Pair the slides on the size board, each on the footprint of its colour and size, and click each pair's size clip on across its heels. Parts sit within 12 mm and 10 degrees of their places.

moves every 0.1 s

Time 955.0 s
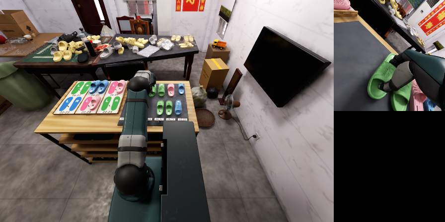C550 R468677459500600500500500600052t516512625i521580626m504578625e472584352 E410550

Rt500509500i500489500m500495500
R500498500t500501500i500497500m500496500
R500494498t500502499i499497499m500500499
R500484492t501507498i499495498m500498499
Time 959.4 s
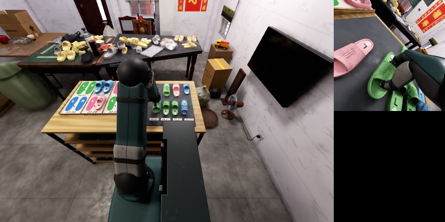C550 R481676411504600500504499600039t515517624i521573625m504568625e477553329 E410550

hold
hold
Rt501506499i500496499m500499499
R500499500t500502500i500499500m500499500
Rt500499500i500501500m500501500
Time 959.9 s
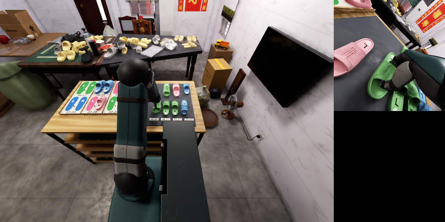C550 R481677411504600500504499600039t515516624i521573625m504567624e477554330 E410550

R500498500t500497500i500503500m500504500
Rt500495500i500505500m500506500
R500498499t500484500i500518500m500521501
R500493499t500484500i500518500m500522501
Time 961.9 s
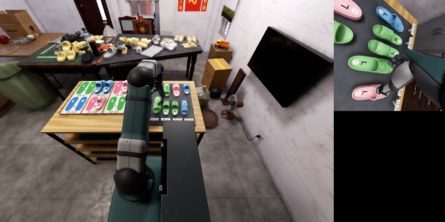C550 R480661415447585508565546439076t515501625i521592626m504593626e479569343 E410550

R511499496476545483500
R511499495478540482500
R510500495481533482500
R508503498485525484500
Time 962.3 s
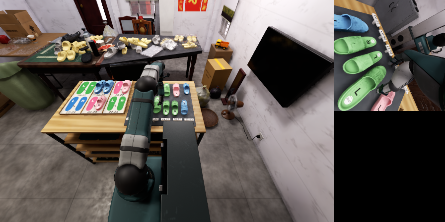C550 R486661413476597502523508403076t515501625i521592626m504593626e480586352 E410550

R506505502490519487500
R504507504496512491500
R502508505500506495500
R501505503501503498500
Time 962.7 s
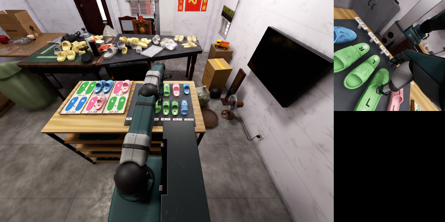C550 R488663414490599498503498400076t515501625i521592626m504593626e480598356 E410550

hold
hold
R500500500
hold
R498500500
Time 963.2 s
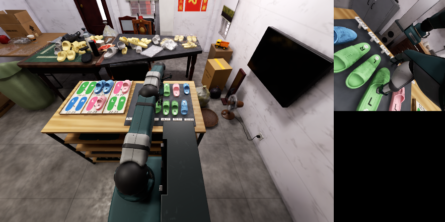C550 R488664414490600498502498400076t515501625i521592626m504593626e480599356 E410550

R496500500500499500500
R493500500
R491500499499498500500
R490502498498498500500
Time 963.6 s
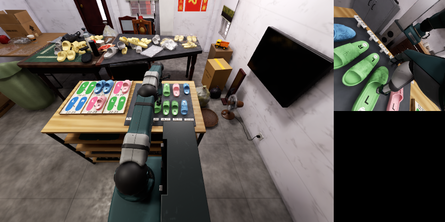C550 R485664414490599497505497400076t515501625i521592626m504593626e478598356 E410550

R491506497498498500500
R493513495497498500500
R495518494496499501500
R498521495
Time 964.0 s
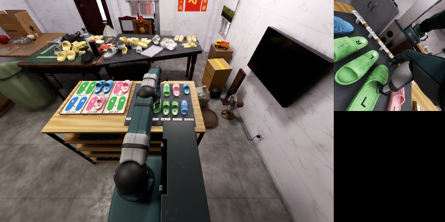C550 R482670412490599492507493400076t515501625i521592626m504593626e477601357 E410550

R500521497498500500500
R500516498
R500512499
hold
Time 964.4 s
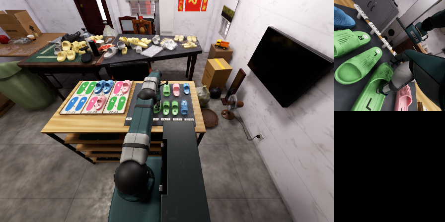C550 R482676411490599491506491401076t515501625i521592626m504593626e477606357 E410550

R500502500
hold
hold
Rt500504500i500496500m500494500
R500500500t500511500i500490500m500488500
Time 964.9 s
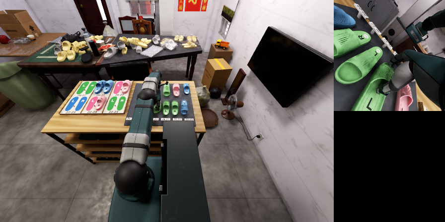C550 R482677411490599491506492401075t515502625i521592626m504592626e477606357 E410550

Ri500490500m500488500
Rt500510500i500490500m500488500
Rt500509500i500489500m500488500
Rt500509500i500488500m500493500
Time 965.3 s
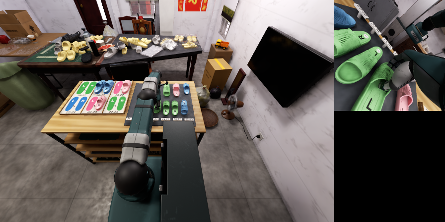C550 R482677411490599491506492401048t515514625i521578626m504576626e477606358 E410550

R500498500t500509500i500494500m500501500
R500494500t500500499i500498499m500498499
R500484502501498501500t501503499i500495499m500495499
R499473504503496503500t501507498i499491498m500492498
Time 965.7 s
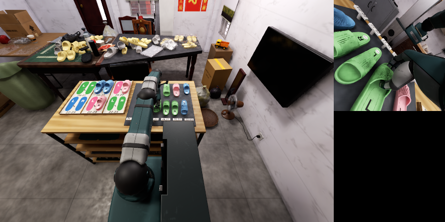C550 R482674412489599491507492401043t515516624i521574626m504574626e477605357 E410550

R497466509506492506500t501511499
R495464515509487510500t500512499i500492499m500494499
R493469523513480514500t500510499
R491478529517473517500i500491499
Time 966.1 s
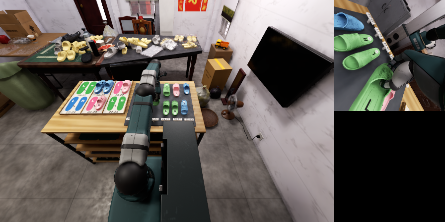C550 R480660419476597501526507404039t515519624i521573626m504573626e476597356 E410550

R489488535520465518500m500493498
R488497541523459518500
R487501544525454516500
R487502544526450513500
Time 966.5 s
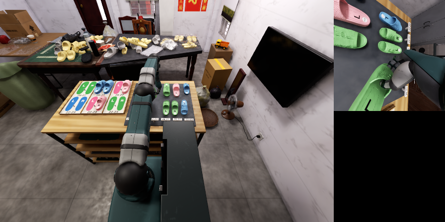C550 R473656435448585507567546441039t515519624i521573626m504573626e475597356 E410550

R488501543527448508500
R489500542527448503500
R491499541526448499500
R492499540526449494500
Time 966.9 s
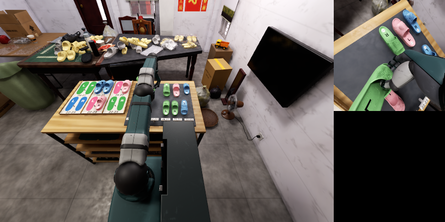C550 R468656452441581493578558522039t515519624i521573626m504573626e474599356 E410550

R494500539526449489500
R496498537526451485500
R498499536525454481500
R500499534524457478500
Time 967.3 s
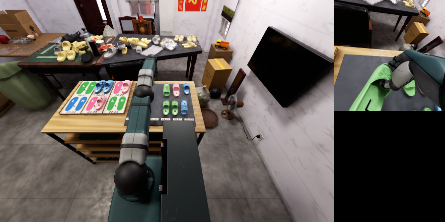C550 R467656467467594490545524586039t515519624i521573626m504573626e473601357 E410550

R501500530521464478500
R502500526518471479500
R502501521515478483500
R501501515511485486500
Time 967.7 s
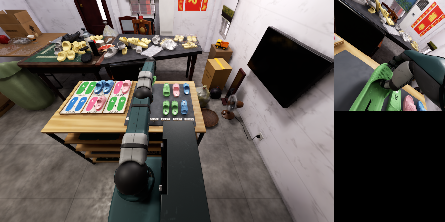C550 R469656479498600508504492600039t515519624i521573626m504573626e472603357 E410550

R501500509507491491500
R500500505504495495500
hold
hold
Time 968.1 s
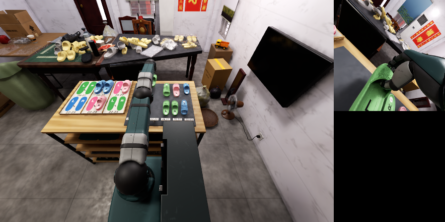C550 R470656482506599516493485599039t515519624i521573626m504573626e472603357 E410550

hold
hold
B503500500
B509500500
B517500500
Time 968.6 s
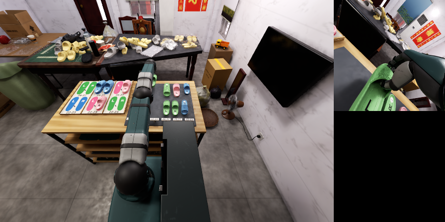C550 R469656482505599516493485599039t515519624i521573626m504573626e471603357 E410550

Rt499508500i500491498 B523500500
B530500500
B536500500
B542500500
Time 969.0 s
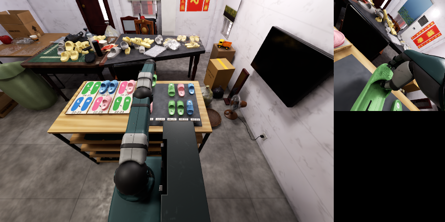C550 R469656482505599515493485599040t514518624i521573626m504573626e471603357 E410550

B547500500
B552500500
Rt501510499 B556500500
B561500500
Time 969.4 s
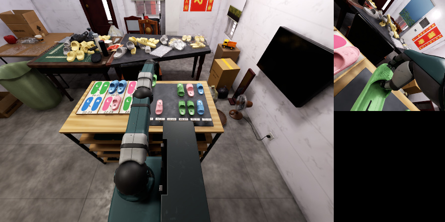C550 R469656482505599515493485599040t514518624i521573626m504573626e472603357 E410550

B565500500
B568500500
B570500500
B572500500
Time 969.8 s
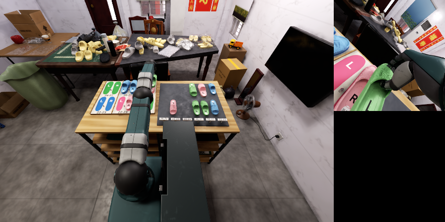C550 R469656482505599515493485599040t514518624i521573626m504573626e472603357 E410550

B573500500
B574500500
B573500500
B573500500
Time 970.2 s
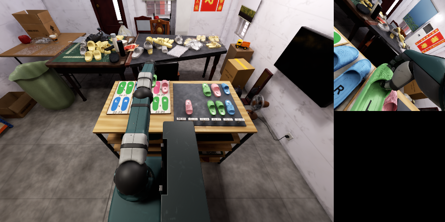C550 R470656482506599515493485599040t514518624i521573626m504573626e472603357 E410550

B572500500
B570500500
Rt502509499 B567500500
B564500500
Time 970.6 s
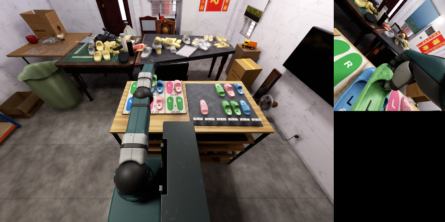C550 R470656482506599515493485599040t514518624i521573626m504573626e472603357 E410550

B560500499
B556500499
B551500500
B546500500
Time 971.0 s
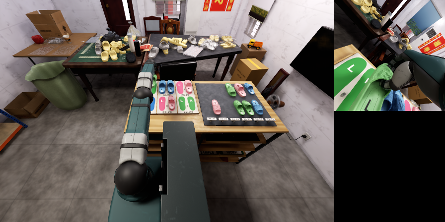C550 R470656482506599515493485599039t515518624i521573626m504572626e472603357 E410550

B540500500
B535500500
B529500500
B522500500
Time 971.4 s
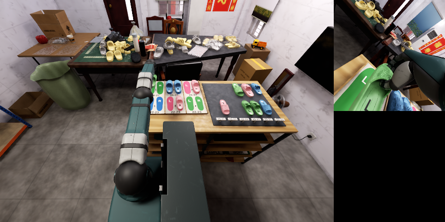C550 R470656482506599515493485599039t516518624i521573626m504572626e472603357 E410550

B515500500
B508500500
hold
hold
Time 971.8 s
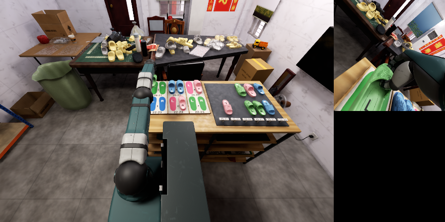C550 R470656482506599515493485599039t516518624i521573626m504572626e472603357 E410550

hold
hold
R500503501501499499500
R501507502
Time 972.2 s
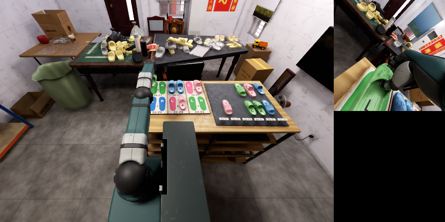C550 R470657482506599516493484598039t516518624i521573626m504572626e472603357 E410550

R500514503502498498500
R499518503502498498500t499509499
R499521501
R500523500501500500500
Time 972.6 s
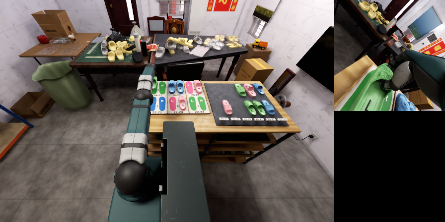C550 R470664483508598518490483598040t515518624i521573626m504572626e472607358 E410550

R500522500
R500519500
R500515500
R500510500
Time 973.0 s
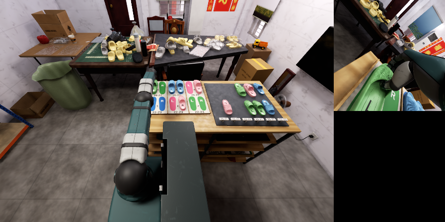C550 R470672483508598519490482598040t514518624i521572626m504572626e472612358 E410550

hold
R500501500
hold
hold
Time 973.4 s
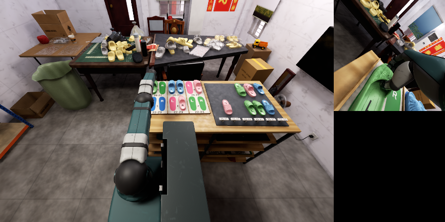C550 R470674483508598519490482598040t514518624i521572626m504572626e472613358 E410550

Rt501507499i499494498m501495498
R500498500t500502500i500498500m500498500
Rt500499500i500501500m500501500
Rt500497500i500503500m500503500
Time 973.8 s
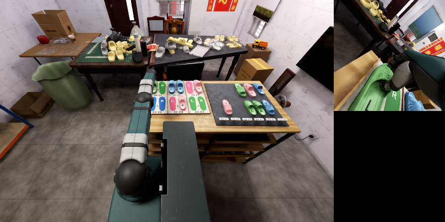C550 R470673483508598519490482598043t514516624i521574626m504574626e472613358 E410550

R500499499t500495500i500505500m500505500
R500498499t500483500i500519499m500519499
R500493500t501483500i500518499m500518499
R500487499t501490500i500512499m500513499
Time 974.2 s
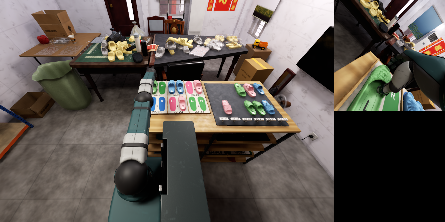C550 R470671483508598519490482598075t515501624i521591625m504591625e472612358 E410550

R500476495t501498500i500503500
R501467489499500500500
R501467476498501501500
R501472463497502502500
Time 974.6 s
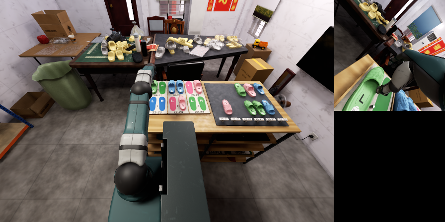C550 R470659476507598517492483598077t515501624i521592625m504593625e472593355 E410550

R502480448496502502500
R502490437495503502500
R502497431495503503500
R502500430494503503500
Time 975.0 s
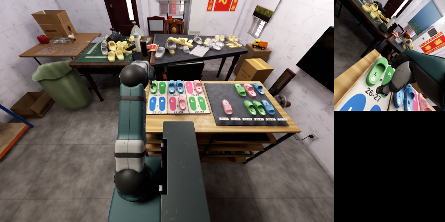C550 R471655449504599512496488599077t515501624i521592625m504593625e472564340 E410550

R502506431494504503500
R502512433494504503500
R501519442495503502500
R501524455496502501500
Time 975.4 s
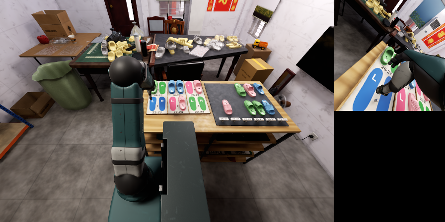C550 R471660423501600506501494600077t515501624i521592625m504593625e473551327 E410550

R501520472497501501500
R500512487
R500505495
R500502499499500500500
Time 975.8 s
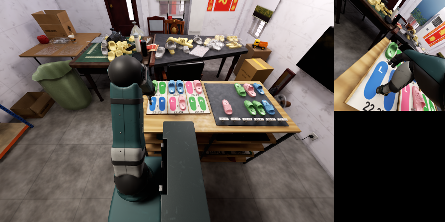C550 R471665417500600504502496600077t515501624i521592625m504593625e473550325 E410550

hold
hold
hold
B498500500
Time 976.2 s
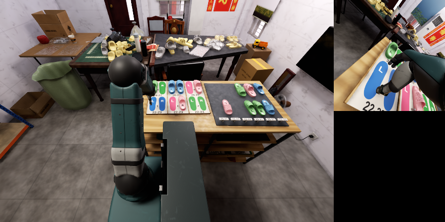C550 R471665417500600504502496600077t515501624i521592625m504593625e473550325 E410550

B493500500
B487500500
B480500500
B475500500
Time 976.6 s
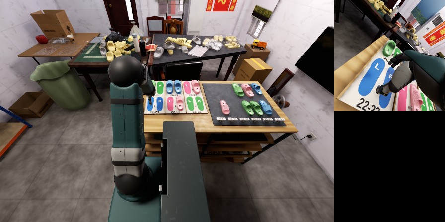C550 R471665417501600504502496600077t515501624i521592625m504593625e472550325 E410550

B469500500
B464500500
B458500500
B453500500
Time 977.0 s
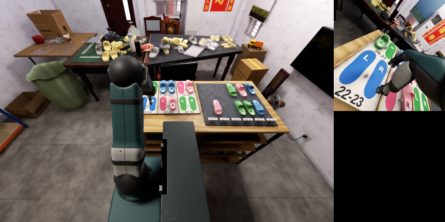C550 R471665417501600504502496600077t515501624i521592625m504593625e471550325 E410550

B449500500
B445500500
B441500500
B437500500
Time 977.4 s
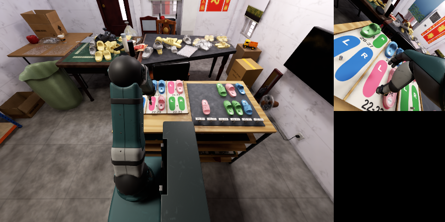C550 R471665417501600504502496600077t515501624i521592625m504593625e470550325 E410550

B434500500
B431500500
B429500500
B427500500
